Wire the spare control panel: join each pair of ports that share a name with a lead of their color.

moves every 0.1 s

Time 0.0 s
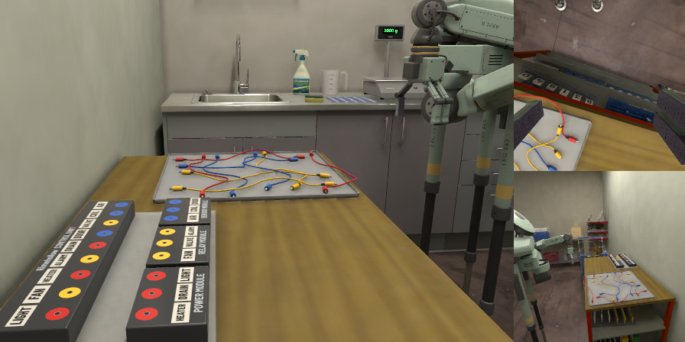C515 R596544522500600500541500409120e683507517

hold
Re498505496
Re496513491
hold
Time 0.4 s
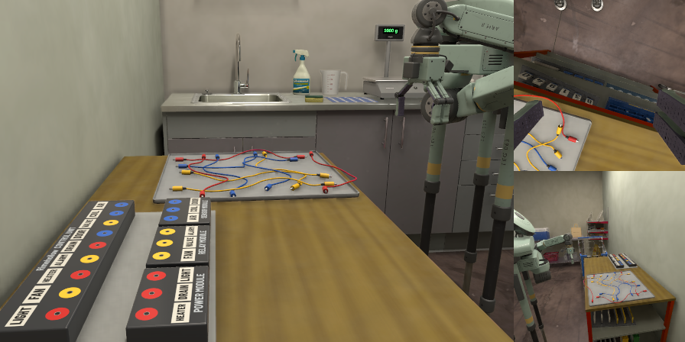C515 R596544522500600500541500409120e682510515

hold
hold
hold
B501501499
B502505498
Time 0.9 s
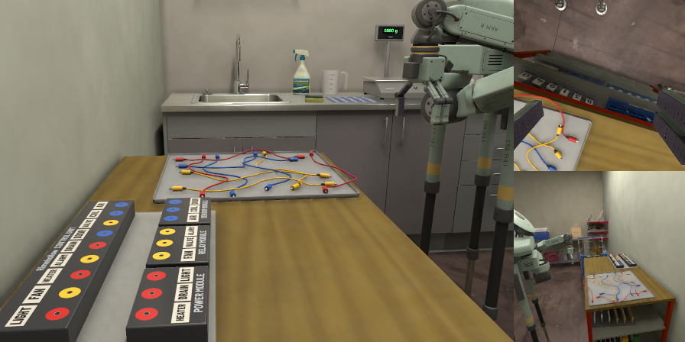C515 R596544521500600500541500409120e682511514

B504509497
B506513495
B508516493
B510520491
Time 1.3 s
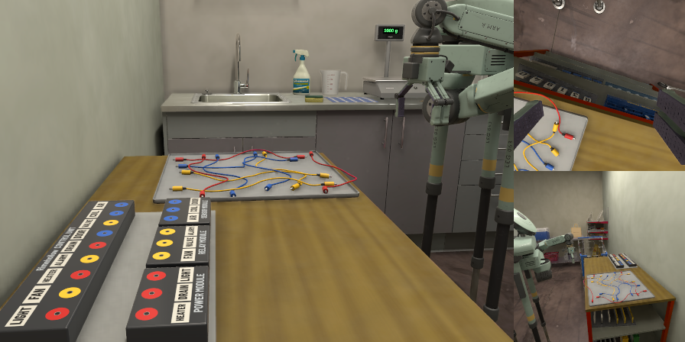C515 R594544517500600500539500408120e680511509

B512524490
B513528489
B515530487
B516533486
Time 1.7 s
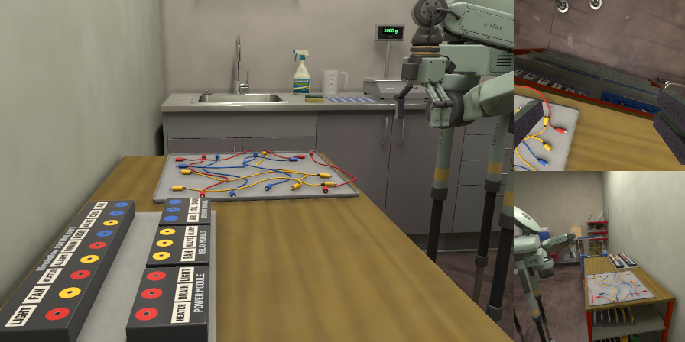C515 R591544507500600500536500407120e677511497

B518536485
B518537484
B520539483
B521541482
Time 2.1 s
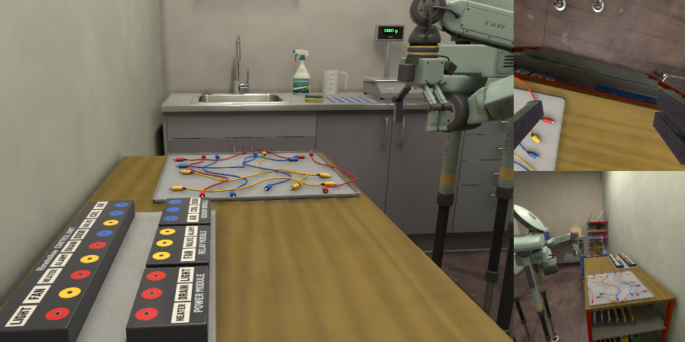C515 R585544494500600500531500405120e670511480

B521543482
B522545481
B522545481
B523545481
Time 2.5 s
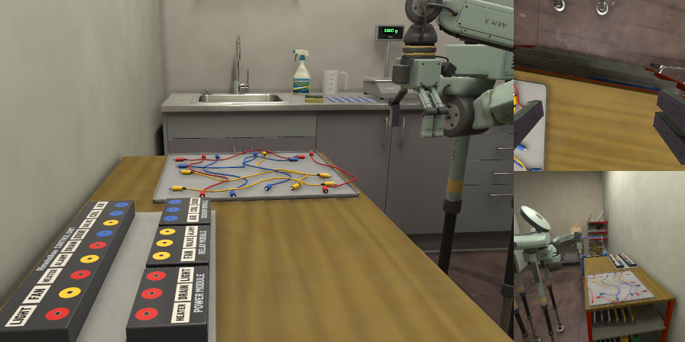C515 R578544479500600500526500403120e662511461

B523545481
B522545481
B522545481
B521543482
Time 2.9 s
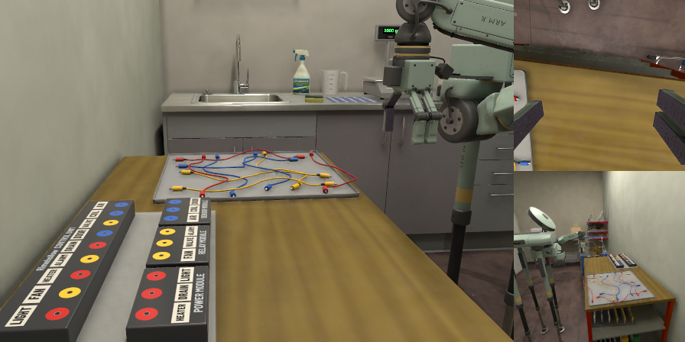C515 R569544464500600500521500402120e653511441

B521542482
B520540483
B520539483
B518537484
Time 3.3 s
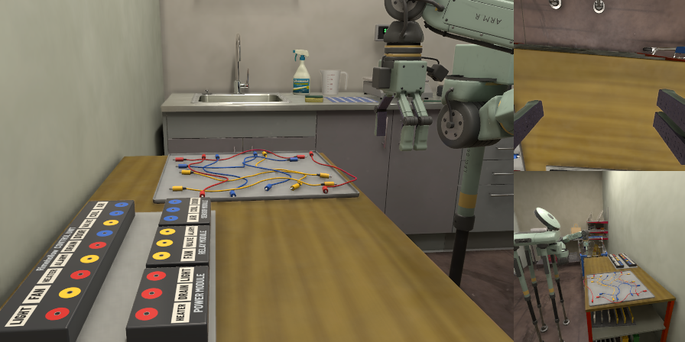C515 R561544452500600500516500401120e643511424

B517535485
B515532487
B514529488
B512525490
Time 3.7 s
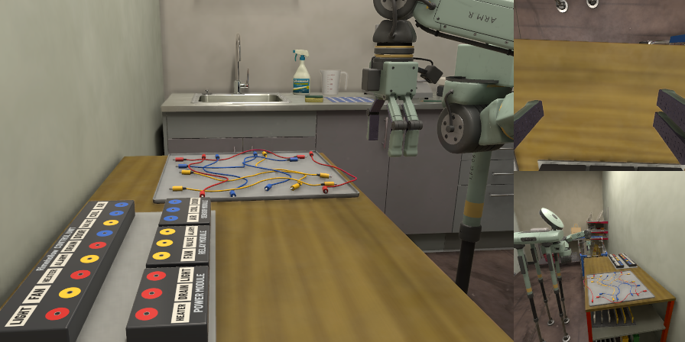C515 R554544442500600500512500401120e635511411

B511522491
B509518492
B507514494
B505511495
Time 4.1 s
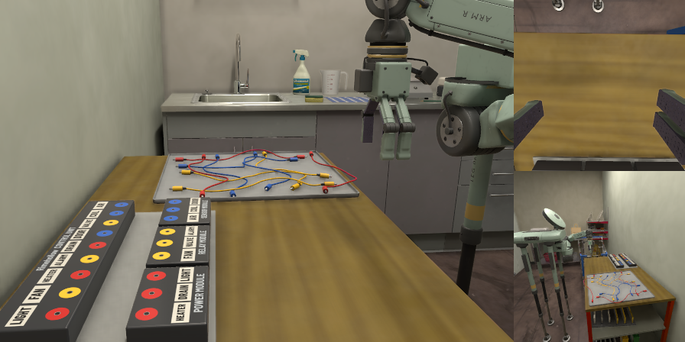C515 R551544437500600500510500400120e630511403

B503507497
hold
hold
hold
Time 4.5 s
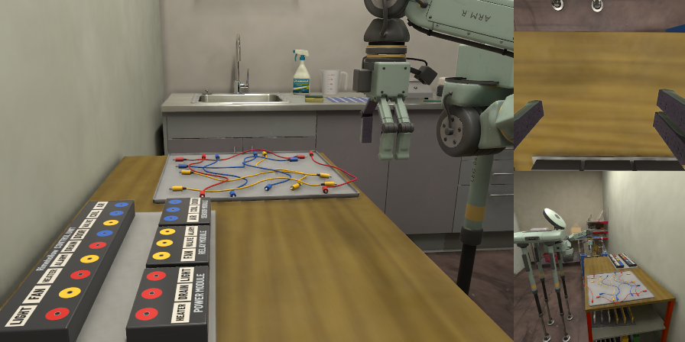C515 R550544436500600500509500400120e629511402

hold
hold
R494501505500497500460
R487502512500493500460
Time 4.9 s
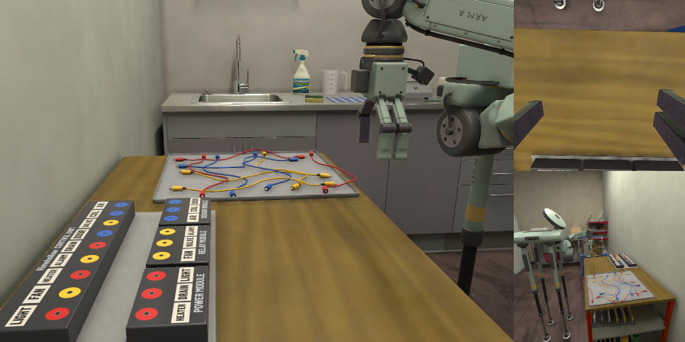C515 R548544438500600500512500401119e628510402

R476504520500488500460
R467506528499484501460e460489500
R460508535499480501460e444499497
R455509539500477502460e439497502
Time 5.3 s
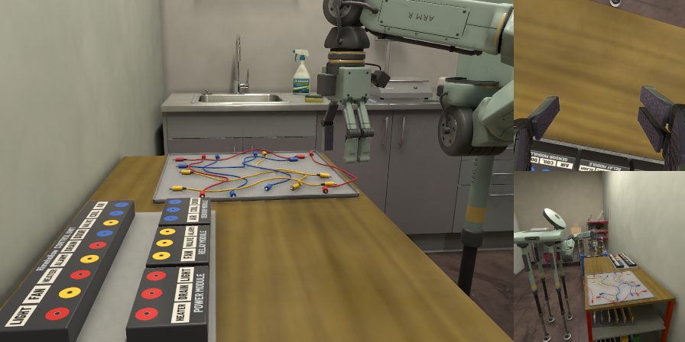C515 R534547450500600499537500407087e612506402

R453509540500476502460e437496508
R453508541499476502460e438496513
R452508542499476502460e434503517
R452508541500476502460e436508520
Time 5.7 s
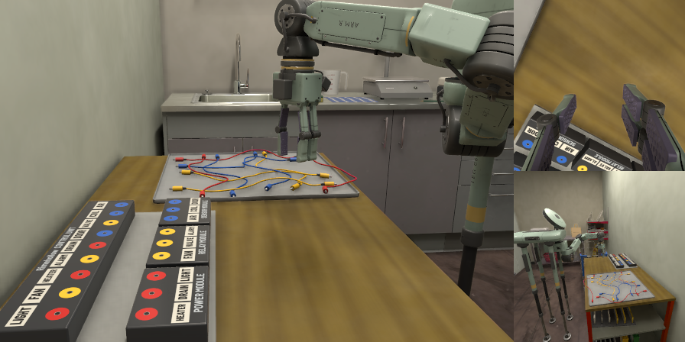C515 R515550468499600497566499425051e584504408

R453509541500476502467e439508525
R452509541499475502500e445499532
R452509541499476502500e449499536
R452508542499475502500e448508538
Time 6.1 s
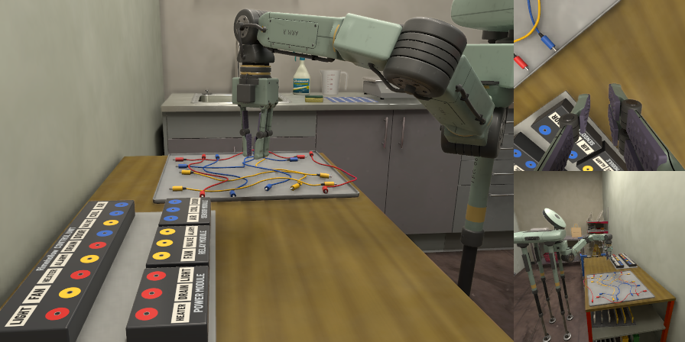C515 R495554485499600496588499453022e560505421

R452509541499476502500
R453510540499476501500
R452513540499476501500
R455517539499477502500
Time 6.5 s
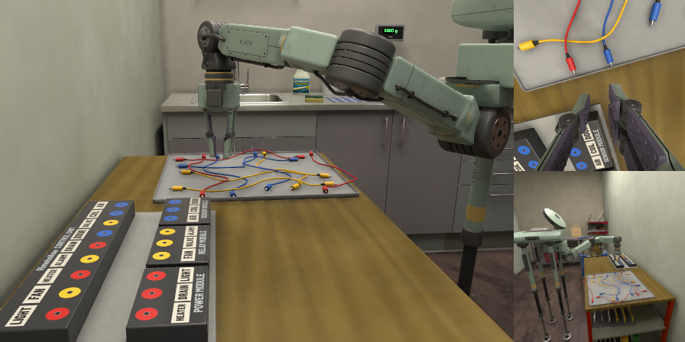C515 R475559503501600493599498486022e541508441

R463526531499481502500
R473532523500486502500
R484530511500492501500
R493520503
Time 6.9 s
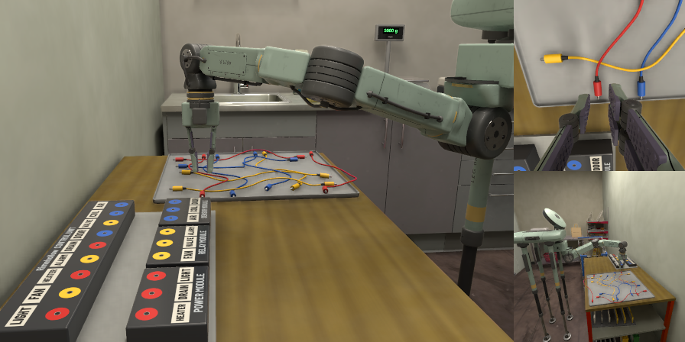C515 R466571511501600492600499504022e532514455

R498510500
R500504500
hold
hold
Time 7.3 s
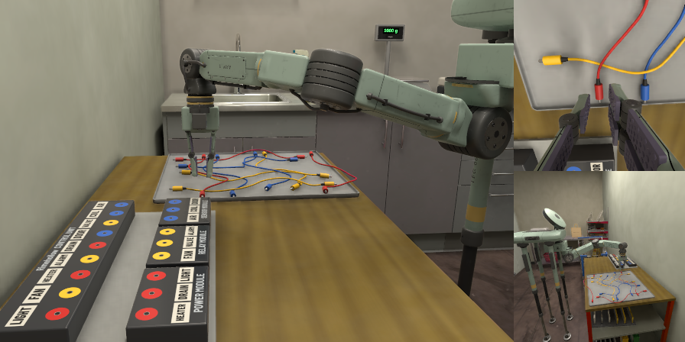C515 R466572511501600493600500504022e532516454

R500508501500498500500
R499516502500496500500
R499521503500495500500
R499519503500495500500
